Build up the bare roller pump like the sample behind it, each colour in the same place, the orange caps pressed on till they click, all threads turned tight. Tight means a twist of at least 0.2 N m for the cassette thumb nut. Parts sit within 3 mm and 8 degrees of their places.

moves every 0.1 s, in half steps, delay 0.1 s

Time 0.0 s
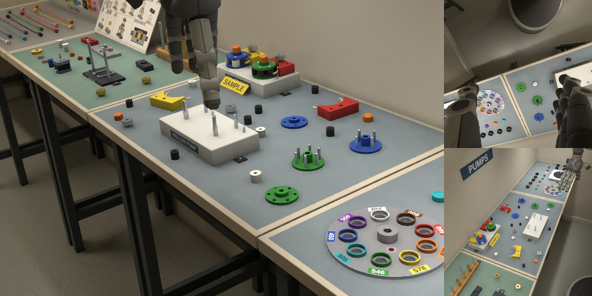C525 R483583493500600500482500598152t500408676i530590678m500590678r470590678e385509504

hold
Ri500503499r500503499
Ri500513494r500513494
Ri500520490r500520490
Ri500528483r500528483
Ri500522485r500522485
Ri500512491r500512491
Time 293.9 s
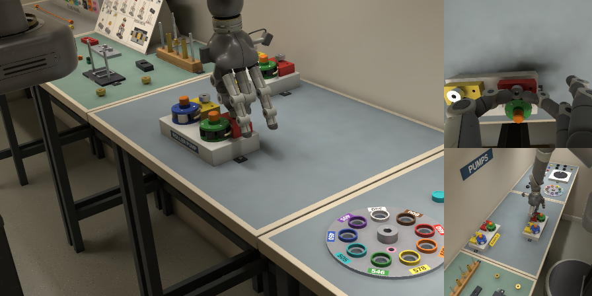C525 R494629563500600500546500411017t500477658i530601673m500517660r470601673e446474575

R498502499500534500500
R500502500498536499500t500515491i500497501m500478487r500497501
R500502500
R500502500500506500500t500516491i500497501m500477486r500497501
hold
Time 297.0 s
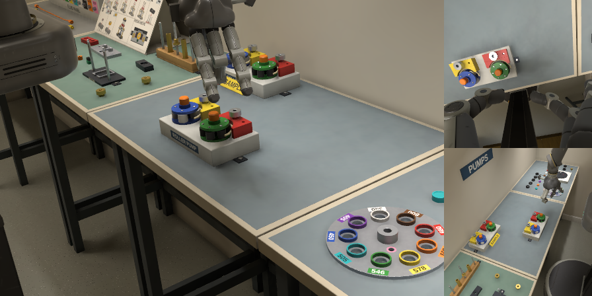C525 R485601540500600501527500404044t500465658i530624657m500533660r470624657e428453558

hold
hold
hold
hold
hold
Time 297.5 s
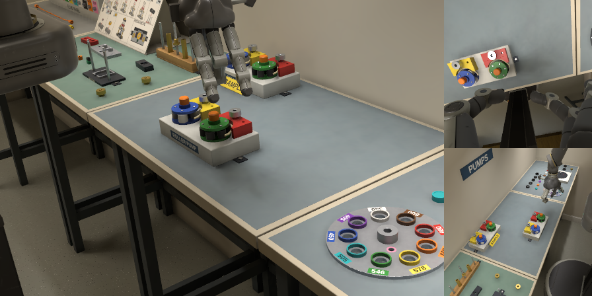C525 R485601540500600500527500404044t500465658i530624657m500533660r470624657e428453558

hold
hold
hold
hold
hold
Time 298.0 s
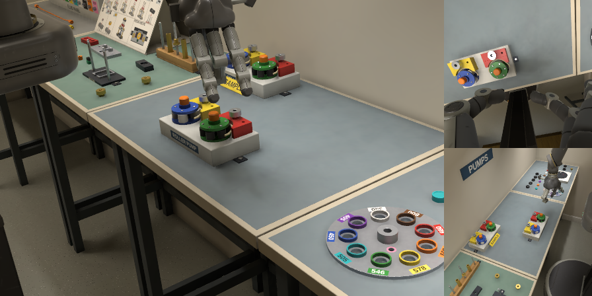C525 R485601539500600500527500404044t500465658i530624657m500533660r470624657e428453558

hold
hold
hold
hold
hold
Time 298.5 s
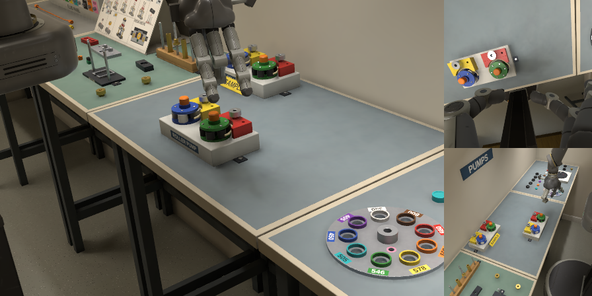C525 R485601539500600500527500404044t500465658i530624657m500533660r470624657e428453558

done
